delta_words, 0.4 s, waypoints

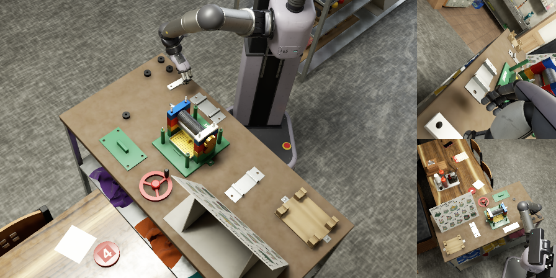R -8 1579 1325, -2 100 -2, 62 0 -79, 44, tips 13 11 104, 17 68 106, 3 67 105, -11 68 102. Base. Camera 1646, 5 84 54, 100 -6 0

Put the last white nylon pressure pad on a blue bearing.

R right 2 up 1 near 1 tipaway 0 close 1t500500500i500500500m500500500r500500500 B484474500
